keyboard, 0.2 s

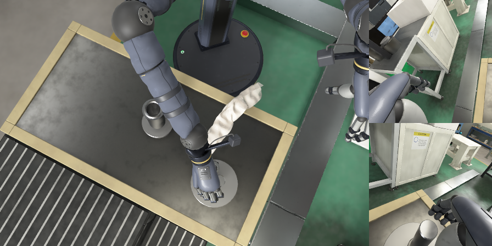R 110 929 43, 31 95 -1, 5 -3 -100, 71, tips 15 5 125, 21 91 126, 4 91 126, -13 86 122, -29 91 108. L 356 640 178, 0 100 0, -31 0 95, 96, tips 15 12 123, 21 -106 124, 4 -106 125, -13 -107 122, -28 -104 102. Camera 1093, 1 97 24, 100 -1 0

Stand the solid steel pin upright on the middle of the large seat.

R> r33 w2 z19 thumb 0 -2 0 index 0 2 0 middle 0 2 0 ring 0 7 -1 little 0 2 -1
